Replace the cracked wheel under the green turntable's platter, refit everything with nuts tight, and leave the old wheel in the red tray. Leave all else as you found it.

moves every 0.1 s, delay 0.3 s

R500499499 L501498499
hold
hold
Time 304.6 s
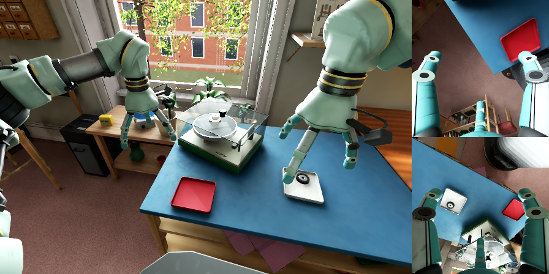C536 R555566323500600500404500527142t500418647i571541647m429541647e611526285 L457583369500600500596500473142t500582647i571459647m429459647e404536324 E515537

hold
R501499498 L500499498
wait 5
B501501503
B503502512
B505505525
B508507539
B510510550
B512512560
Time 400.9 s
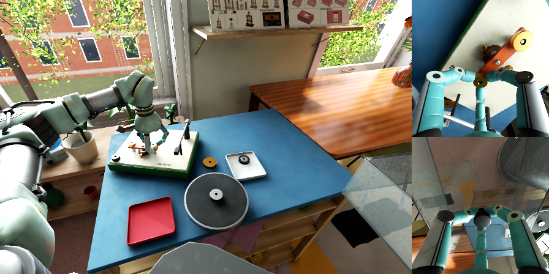C538 R616558281500600500409500541015t500487644i514510644m487510645e638525220 L453613382500600500408500540022t500519633i516491633m483490633e402558332 E524538

Rt503528480 L499498499500421500500t500492495
Rt503528480 L500498498500433500500t500496498i495503497m505503497
Rt503528480 L500498498501456500500t500500501i500500501m500500501e502504501
Rt503528481i454475438 L500498498501490500500t500502500i501499500m498499500
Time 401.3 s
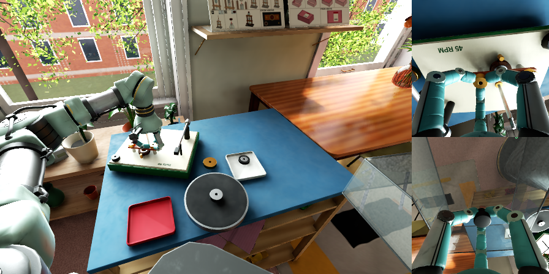C538 R616558281500600500409500541015t500487644i514510644m487510645e638525220 L453613382500600500412500453020t500518632i515491632m484491632e403563332 E524538

Rt503528480 L500498499501526500500t500503500i503499500m498499500
Rt503528480 L500499499500553500500t500503500i503499500m498499500
Rt503528480 L499499499500569500500t500502500i502499500m499499500
Rt503528481 L499499499500575500500
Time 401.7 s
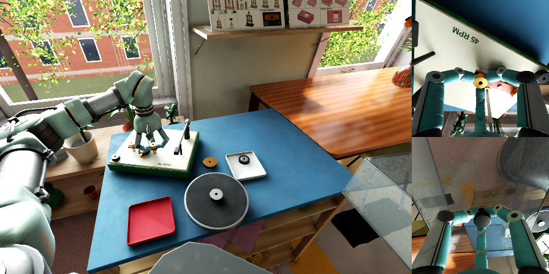C538 R616557281500600500409500541015t500487644i514510644m487510645e638524220 L453613382500600500431500427024t500520633i516490633m482490633e403563332 E524538

Rt503528480 L499499499500578500500i501499500
Rt503528480 L499498499500578500500
Rt503528480 L500498499500579500500
Rt503528480 L499498499500554500500t500495500i496502500m505503500
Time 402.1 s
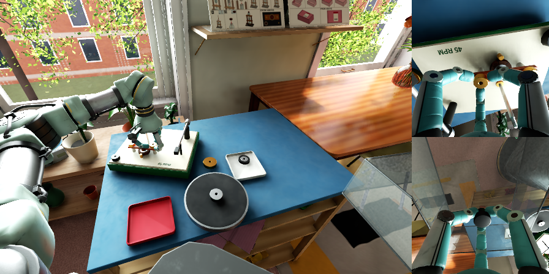C538 R616557281500600500409500541015t500487644i514510644m487510645e638524220 L453613382500600500401500487028t500522632i519489633m481489633e402561332 E524538

Rt503528480 L500498499500511500500
Rt503528480 L499498499500467500500t500498500i496503500m505503500
Rt503528480 L500498499500439500500t500502500i496503500m500500499
Rt503528480m546477448 L500497499500427500500t500498498i497501498m504502497
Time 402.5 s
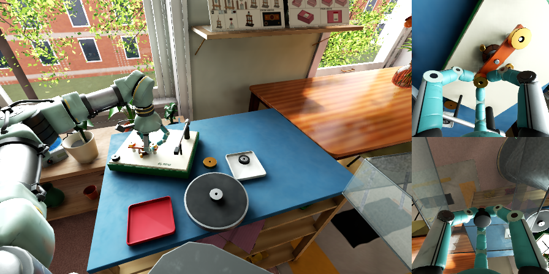C538 R616557281500600500409500541015t500487644i514510644m487510645e638524220 L453613382500600500417500556023t500520633i517490633m483490633e402557332 E524538

Rt503528480 L500498499500423500500t500494496i493503495m508505494
Rt503528480 L499498499500421500500t500491495i490504492m512507492
Rt503528480i453476437 L499497499500420500500i489505493m511508492
Rt503528480 L499497499501433500500
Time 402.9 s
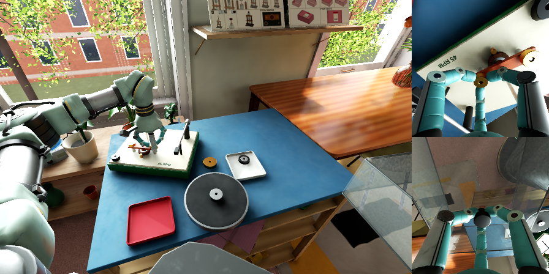C538 R616557281500600500409500541015t500487644i514510644m487510645e638524220 L453613382500600500400500493021t500519632i516492633m484490633e403560332 E524538

Rt503528480 L499497499501455500500
Rt503528480
Rt503528480 L499497499500490500500i489504493
Rt503528480
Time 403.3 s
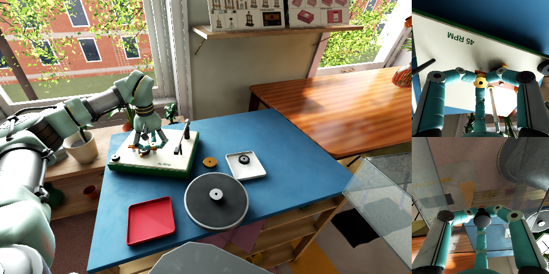C538 R616557281500600500409500541015t500487644i514510644m487510645e638524220 L453613382500600500430500428020t500519632i516492632m485491633e403563332 E524538

Rt503528480
Rt503528480
Rt503528480
Rt503528480 L499497499500501500500t500497499i494502497m505504497
